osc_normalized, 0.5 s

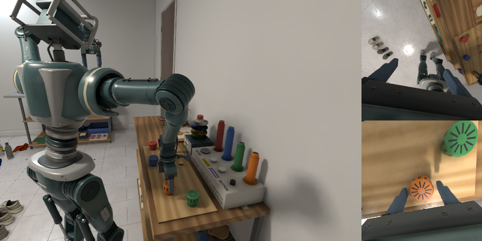R 159 -432 52, 5 -5 -100, -73 -68 0, 69. L 353 221 504, 0 0 -100, 0 -100 0, 110. Base. Camera -439 -755 583, 86 40 -32, 44 -90 5

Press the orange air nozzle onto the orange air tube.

[0.002, -0.002, -0.052, 0.000, 0.000, 0.000, -0.26, 0.000, 0.000, 0.000, 0.000, 0.000, 0.000, -1.00, 0.000, 0.000, 0.000]
